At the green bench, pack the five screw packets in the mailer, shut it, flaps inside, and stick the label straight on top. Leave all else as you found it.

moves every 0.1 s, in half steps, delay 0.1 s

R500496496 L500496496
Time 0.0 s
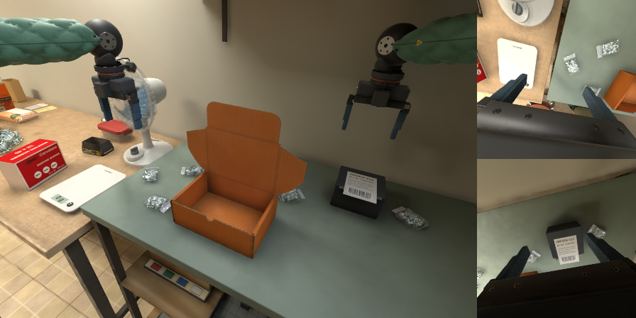C531 R589567398500600500590500455110e639487282 L417569409500600500589500455110e329509317

B497503500
B489511499
L497496497 B479522497
B471532495
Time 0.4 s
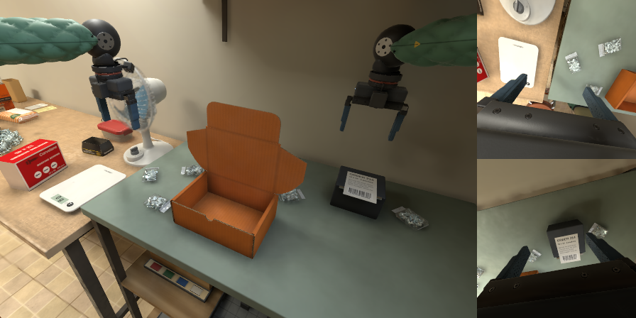C531 R587568396500600499589500455110e636487281 L415569408500600499589500455110e326509316

B465538495
B462540495
B463540495
B467535495
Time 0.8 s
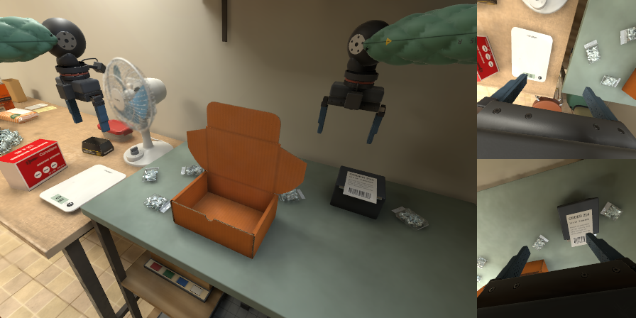C531 R567566388500600500589500454110e618487273 L395569402500600500589499454110e308508312

B475526497
R513504500 B486515499
hold
hold
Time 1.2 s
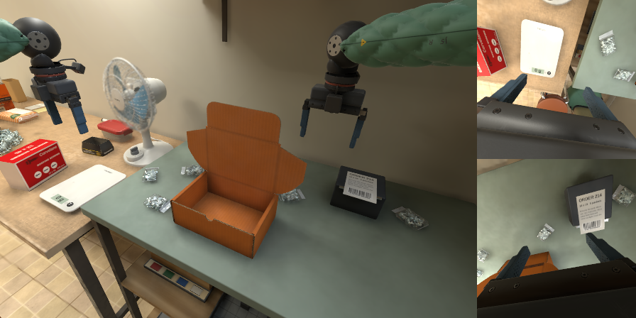C531 R557567384500600500588500453110e604487267 L385569399500600500588500453110e296510311

hold
hold
hold
hold
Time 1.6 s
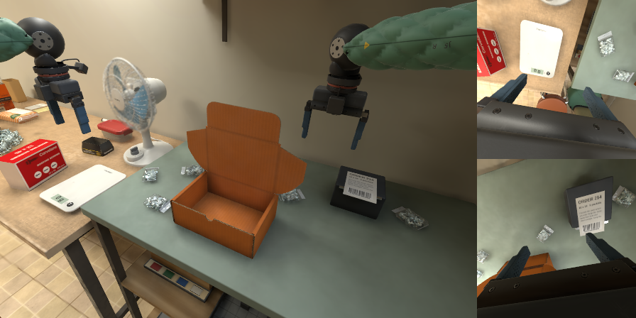C531 R558567384500600500588500453110e604487267 L386569400500600500588500453110e295509310

hold
hold
hold
R501498497e485518510 L503496497
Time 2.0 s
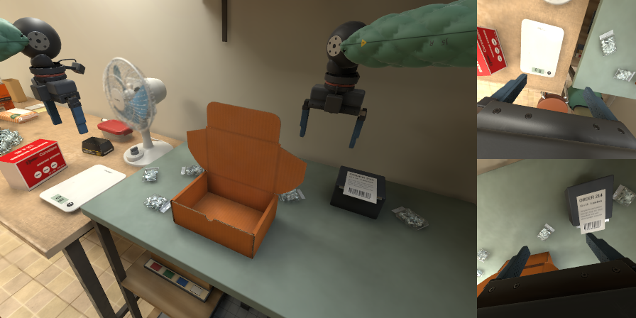C531 R557567384500600500588500453110e603487267 L385569399500600500588500453110e295509310

Re481538507
Re478552504
Re475562501
Re473560502
